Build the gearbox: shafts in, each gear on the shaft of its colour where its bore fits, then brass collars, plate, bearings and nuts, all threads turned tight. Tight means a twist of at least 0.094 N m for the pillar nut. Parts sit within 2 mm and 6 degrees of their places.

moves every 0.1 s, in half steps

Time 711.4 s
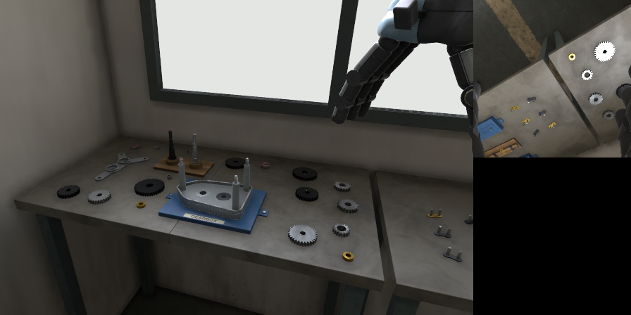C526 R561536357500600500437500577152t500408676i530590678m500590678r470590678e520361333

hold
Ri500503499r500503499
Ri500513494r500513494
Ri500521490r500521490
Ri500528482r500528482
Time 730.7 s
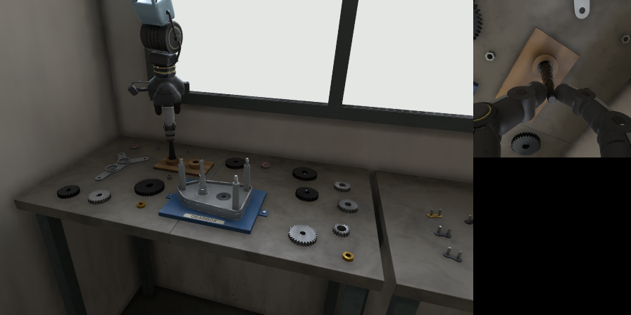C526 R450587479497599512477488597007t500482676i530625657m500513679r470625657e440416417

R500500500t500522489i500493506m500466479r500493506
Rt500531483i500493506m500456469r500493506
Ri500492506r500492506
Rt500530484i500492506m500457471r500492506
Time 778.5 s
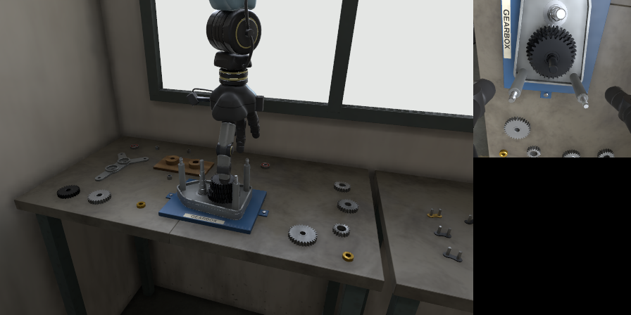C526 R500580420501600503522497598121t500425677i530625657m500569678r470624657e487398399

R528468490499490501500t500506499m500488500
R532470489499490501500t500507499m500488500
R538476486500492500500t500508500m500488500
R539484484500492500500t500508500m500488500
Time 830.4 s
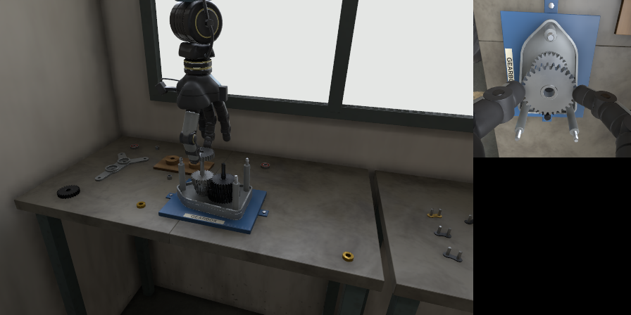C526 R480577427500600502529498596052t500458675i530595677m500533677r470595676e467395406

R501522499
R500516500
R500508500
hold
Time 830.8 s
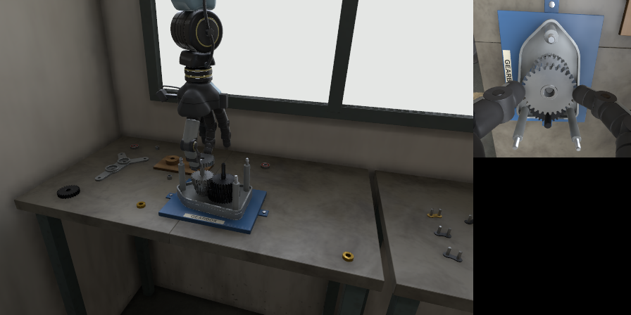C526 R480582427500600502529498596052t500458675i530595677m500533677r470595676e469399407

hold
hold
R500512500
R500526500
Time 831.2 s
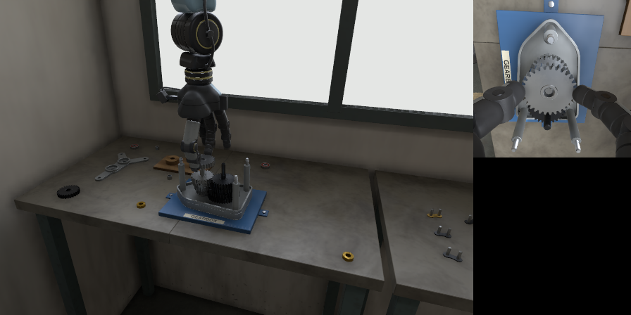C526 R480583427500600502529498596052t500458675i530595677m500533677r470595676e469399407

R499532499500500503500
R500526500
R501522499
R500520500
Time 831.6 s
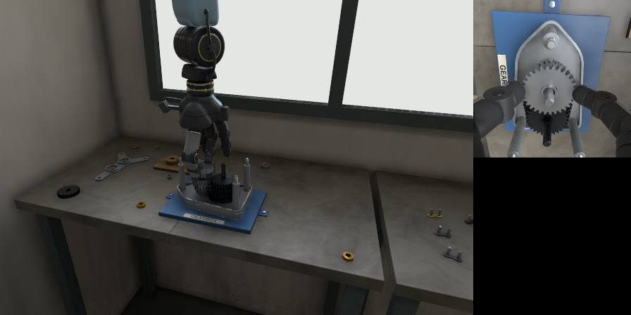C526 R480588427499600502529499596052t500458675i530595677m500533677r470595676e472405408

hold
R500504500
hold
hold
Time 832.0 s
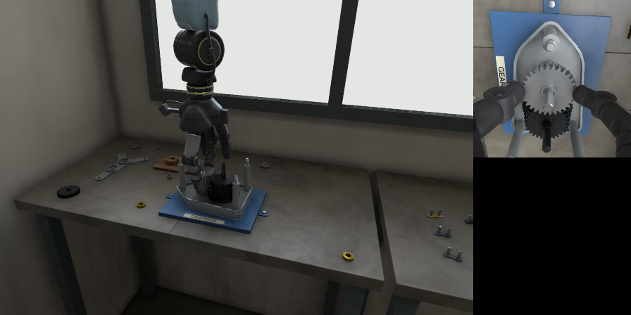C526 R480590427499600502529498596052t500458675i530595677m500533677r470595676e473407409

R499500499t500514498i500501499m500474492r500502499
Rt500498505i500509495m500493502r500509495
Rt500475507i500517491m500525507r500520489
Rt500459503i500522487m500550504r500521487
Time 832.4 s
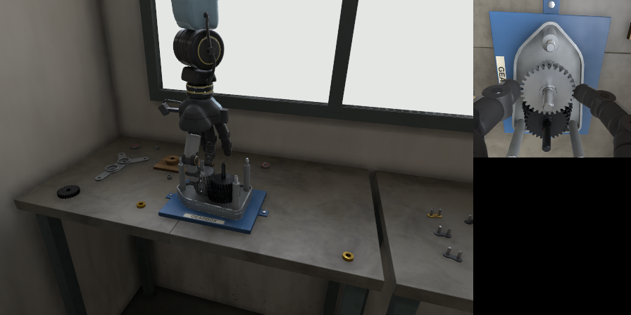C526 R480590427499600502529498596072t500447681i530606671m500542683r470607670e473406409

Rt500456497i500519487m500546501r500521486
Rt500468494i500513490m500532495r500514490
Ri500509492m500518495
Rt500495498m500512496
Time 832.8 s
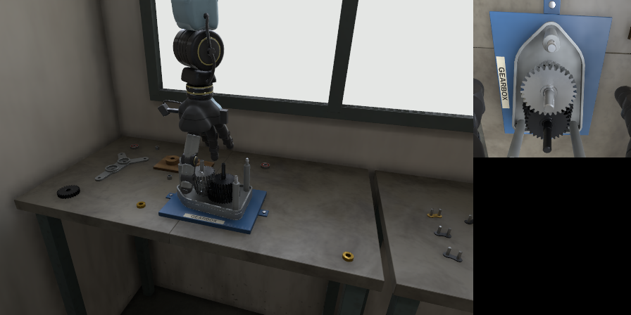C526 R480590427499600502529498596152t500410677i530623659m500586680r470624658e473407409

Rt500497499
R500496500t500497499r500501499
R497488500t500497499
R489484501t500502499m500497500
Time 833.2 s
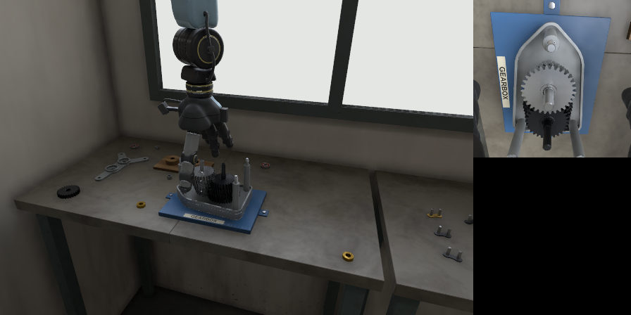C526 R480589427499600502529498596152t500407676i530624657m500590678r470623659e473406408

R473490503499498499500t500507500m500493500
R459498503499496499500t500510500m500490500
R451504506500494500500t500511500m500489500
R448508507500494500500t500510500m500489500
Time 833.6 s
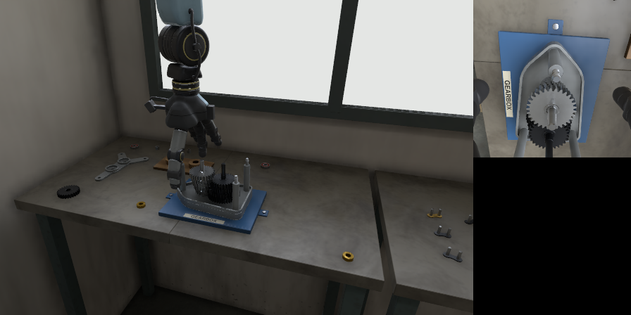C526 R471588428499600502526499596136t500419676i530624657m500578678r470623659e466405410

R448510504500494500500t500508500m500489500
R444512505500494500500t500506499m500489499
R446512505500494500500t500506499m500489499
R446512505500494500500t500506499m500489500
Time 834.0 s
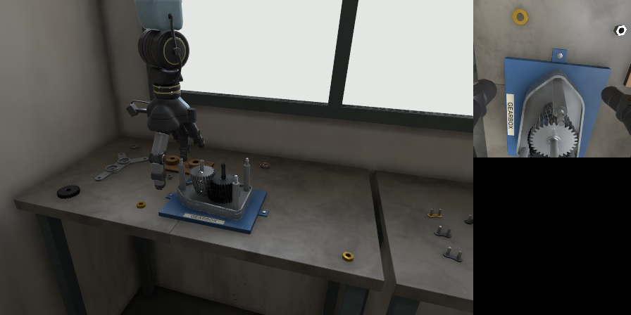C526 R461591429499600501523499597117t500426676i530624657m500566678r470623659e458407412

R446510505501494499500t500507500m500489501
R445510507501494499500t500508500m500488501
R446510505500494500500t500509500m500488500
R449510505500494500500t500509500m500489498
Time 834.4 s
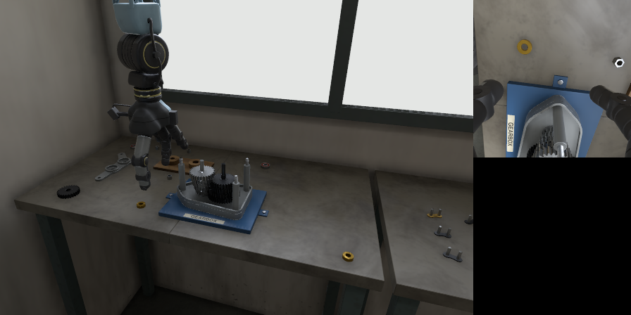C526 R450593430500600502519498598096t500434676i530624657m500553678r470623659e448409414

R446512505500494500500t500509500m500489493
R446512505500494500500t500509500m500489488
R446512505500494500500t500509500m500494493
R446510505501494501500t500510500m500496493
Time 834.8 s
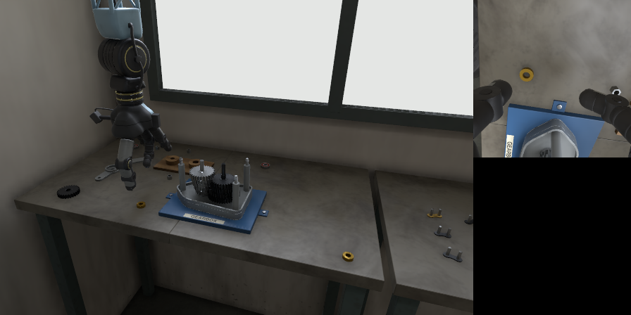C526 R438596431500600501514499599072t500444676i530624657m500539668r470623659e438411416

R446510505501494501500t500509498
R446510505500494500500t500511493
R446510505500494500500t500511487
R446512505500494500500t500507498i500499501m500495499r500501499
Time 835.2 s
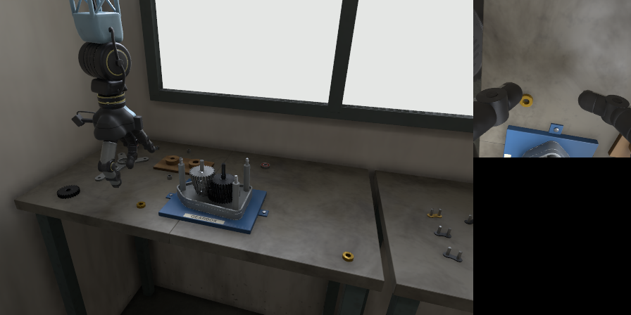C526 R427598432500600502510498599057t500457668i530624657m500538665r470623659e429413416

R446512505500494500500t500500499i500501500m500501500r500502498
R446510505500494500500t500501497m500501500
R445510507501494499500t500504497i500499501m500496499r500502498
R446510505501494499500t500509497i500493506m500487496r500498501
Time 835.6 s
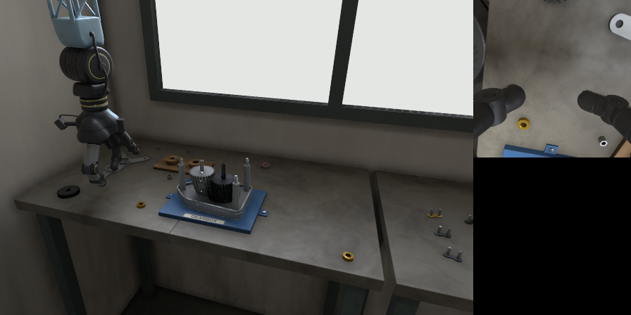C526 R416600434500600502506498600052t500460666i530624657m500535665r470622659e417416416

R446512505500494500500t500500497i500499500m500501501r500502498
R446510505500494500500i500501499r500505496
R448510507500494500500r500508493
R446510505501494501500m500504500r500505496
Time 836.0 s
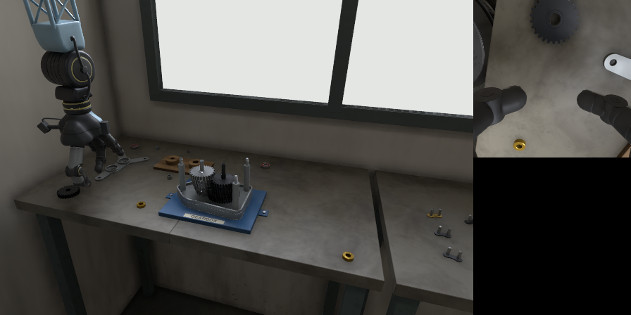C526 R405602435500600501502499600053t500461663i530624657m500537666r470625657e406419414

R446510505501494501500
R446510505500494500500
R448510504500494500500
R452510505501494499500e447516484
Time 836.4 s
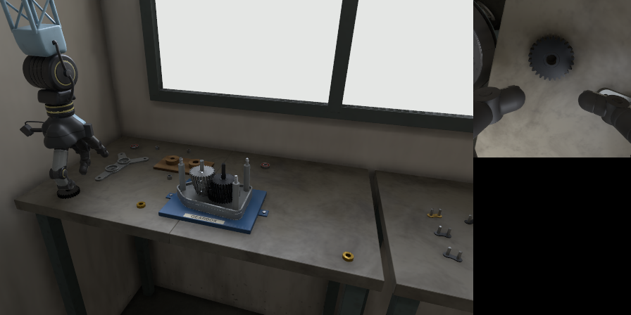C526 R394605436500600502497498600055t500460663i530624657m500538665r470625657e396422411

R462508506e454514485
R468506503500496500500e461510486
R476504502e476508491
R486504501500498500500e486506495
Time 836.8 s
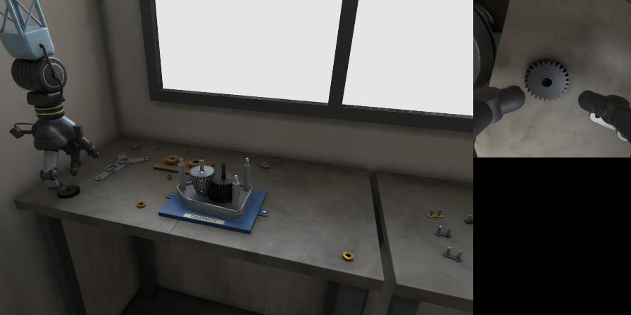C526 R388606437500600502495498600055t500460663i530624657m500538665r470625657e387424409

Re496502499
hold
hold
hold
R501514496
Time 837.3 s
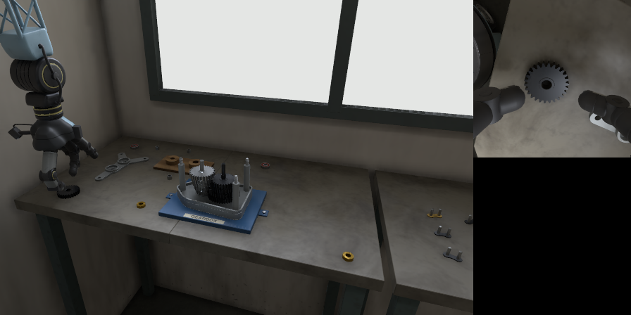C526 R388606436500600502495498600055t500460663i530624657m500538665r470625657e387424408

R501528493
R500534492
R500530497
R500528497
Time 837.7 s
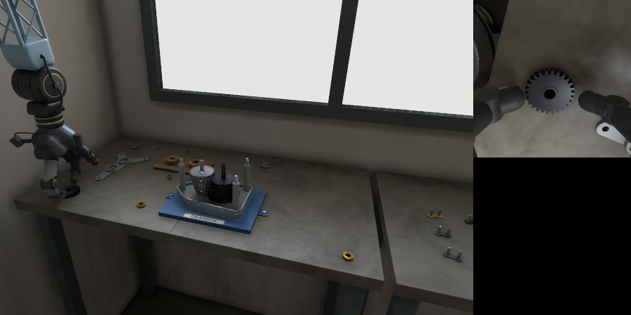C526 R388612435500600502495498600055t500460663i530624657m500538665r470625657e387430410

R501524499
R499514501t500500499
Rt500504496m500497495
Rt500506496m500495495
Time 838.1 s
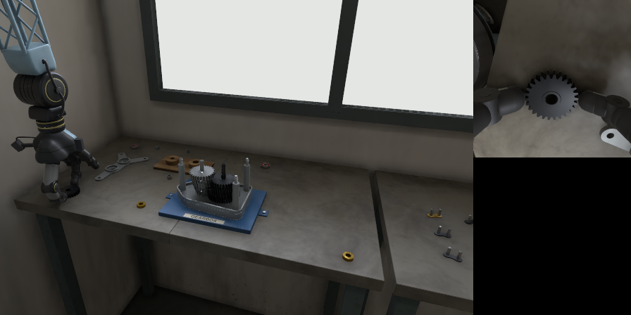C526 R388614435500600501495499600054t500460661i530624657m500537664r470625657e387432410

Rt500505497m500495496
Rt500502500m500495499
Rt500499504m500498500
Rt500503503i500495505m500492498r500496504
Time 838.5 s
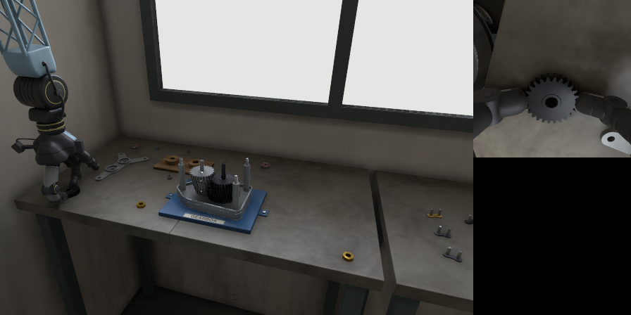C526 R387615435500600501495499600047t500463658i530624657m500533660r470625657e388433410

Rt500508501i500493506m500487495r500493506
Rt500509499i500493506m500486494r500493506
R501502501t500510497i500492506m500485494r500492506
R501500501t500510495i500492506r500492506
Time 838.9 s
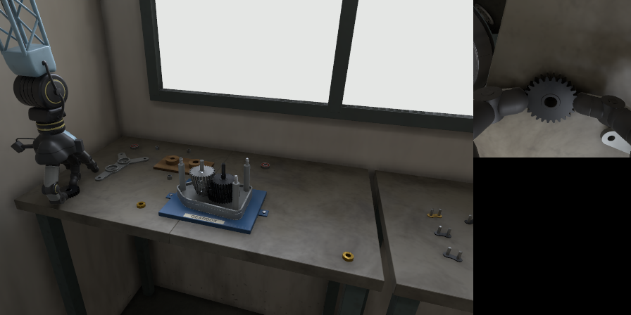C526 R387615435500600501495499600044t500464659i530617663m500531660r470618663e388432410

R501494501i500492506r500492506
R501486499t500510495i500492505r500492505
R501486499i500492505r500492505
R500490500i500492505r500492505
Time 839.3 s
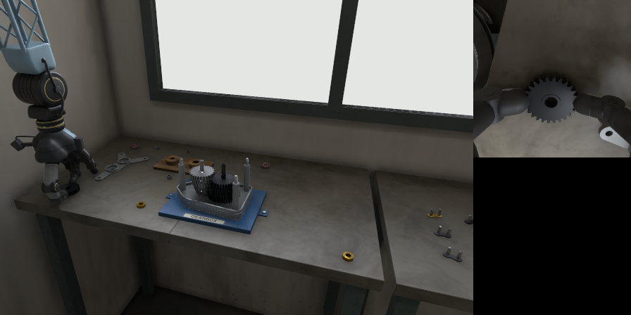C526 R388613435500600502495498600043t500464658i530608669m500531660r470608670e388431410

Ri500492505r500492505
Ri500492505r500492504
hold
R501496499
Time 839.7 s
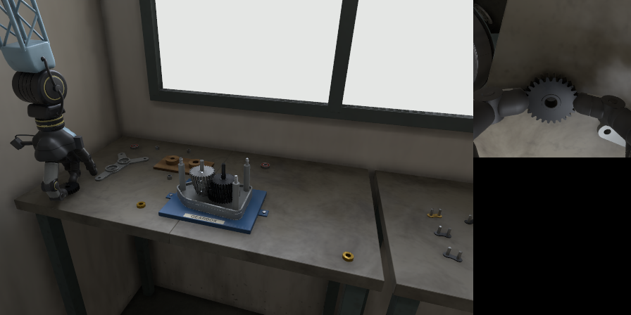C526 R388613435500600502495498600043t500465658i530602673m500531660r470601674e388430410

R504488498i500498501r500495502
R511476497
R525470496
R542468495500502500500
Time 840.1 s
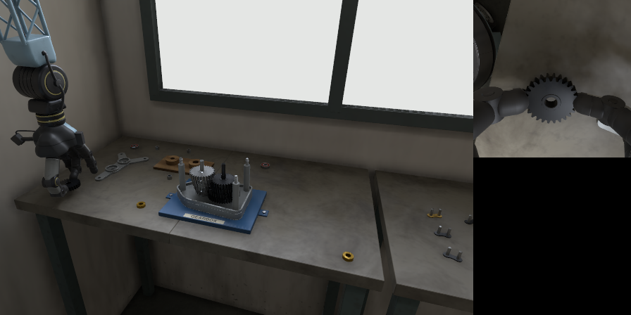C526 R389610435500600502495498600043t500465658i530599675m500531660r470596676e390426410

R568466491500506500500
R586460489500510500500
R600456486499510501500
R601454487499510501500
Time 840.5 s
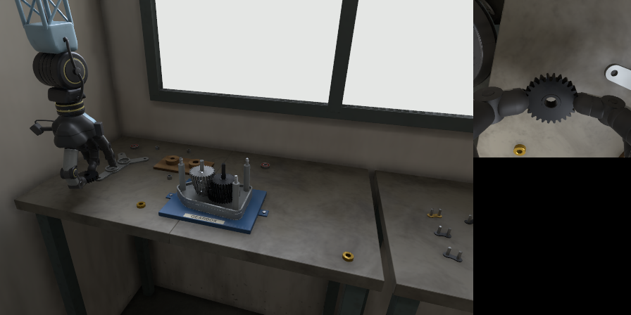C526 R406601433500600502500498600043t500465658i530599675m500531660r470595676e407418414

R604456487500510500500
R601458484499510499500
R600456486499510499500
R601456487499510501500
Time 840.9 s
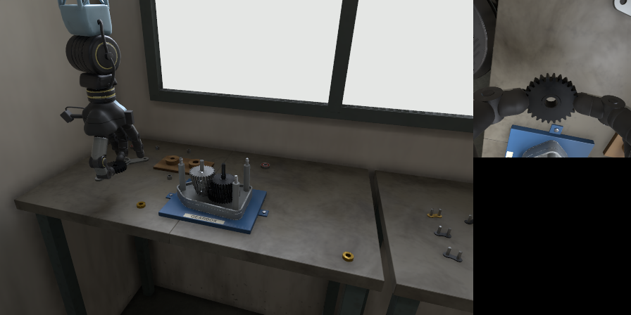C526 R427593430501600502507498600043t500465658i530599675m500531660r470595676e426408414

R601456487499510501500
R604456487500510500500
R601458487499510499500
R601460487499510499500
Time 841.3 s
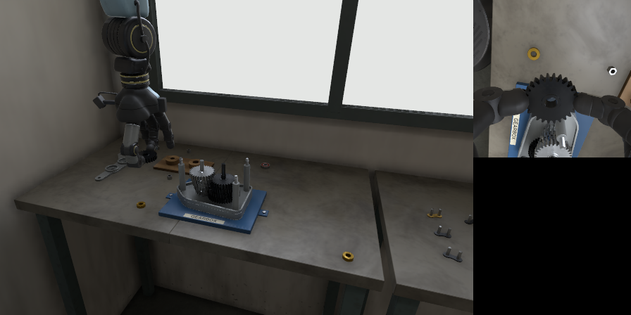C526 R447584428500600502514498599043t500465658i530599675m500531660r470595676e445400411

R604464487500510500500
R606470485500512500500
R608484485500512500500
R607498487500510500500
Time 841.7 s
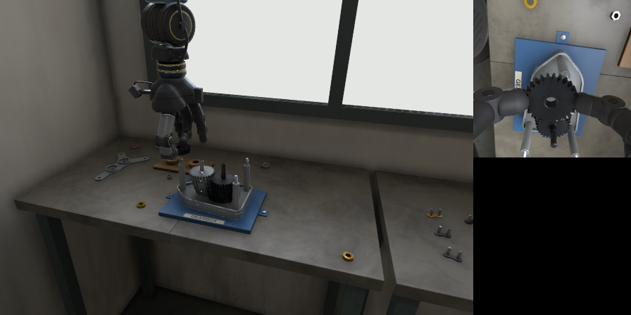C526 R469578425501600502522498598043t500465658i530599675m500531660r470595676e462395407

R607510487500510500500
R603516485500510500500
R584514488500508500500
R561512493i500499500m500486496
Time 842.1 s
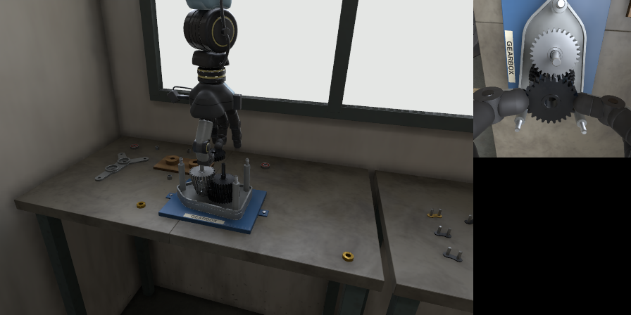C526 R489581423500600502528498596043t500465658i530599675m500531660r470595676e479398403

R531506496499502499500
hold
Rt500509496i500498501m500485495
hold
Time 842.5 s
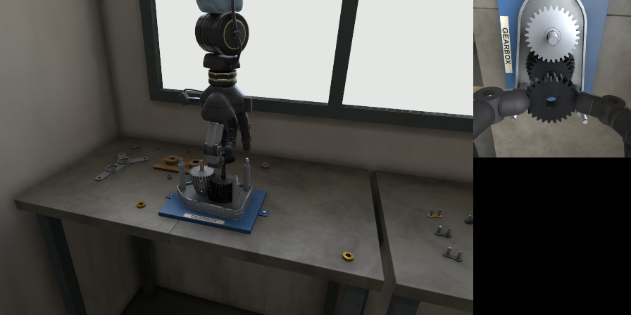C526 R493582422501600501529498596044t500465658i530598675m500532661r470595676e480399403

hold
R499504499504492498500
R499510499508486497500
R500510497508488497500
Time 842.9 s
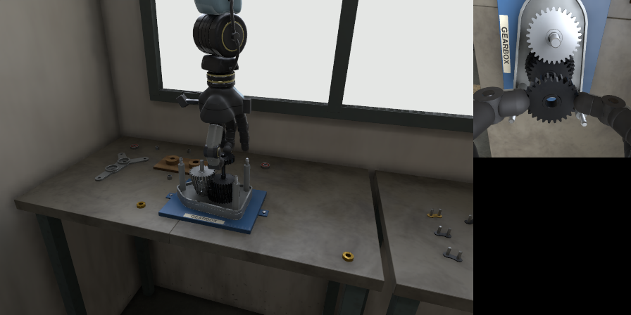C526 R493583422501600503526497597043t500465657i530596676m500532661r470595676e483400402

R501508499
R500510500
R499514501
R500510500
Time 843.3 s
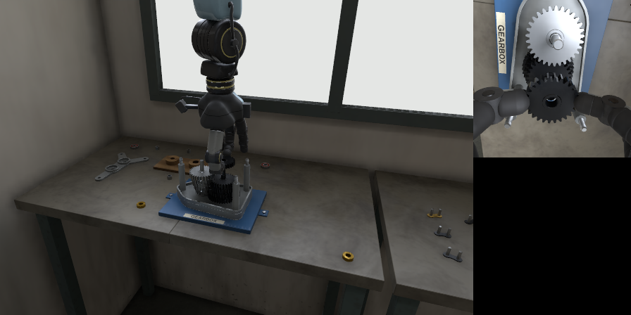C526 R493585422502600506522494597043t500465657i530596676m500532661r470595676e486402402

hold
hold
hold
R500500500
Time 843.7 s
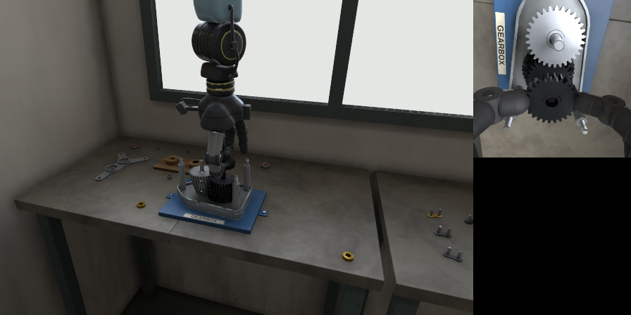C526 R493586422502600506522494597043t500465657i530596676m500532661r470595676e486402402

hold
hold
hold
R500500500
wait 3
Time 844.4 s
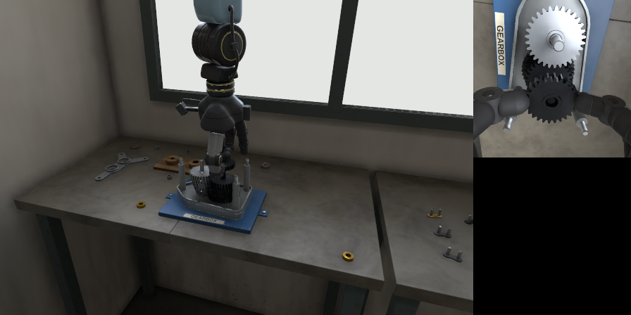C526 R493586422502600506522494597043t500465657i530596676m500532661r470595676e486403402

R500510500501498501500
R500524500
R501530499
R500526500
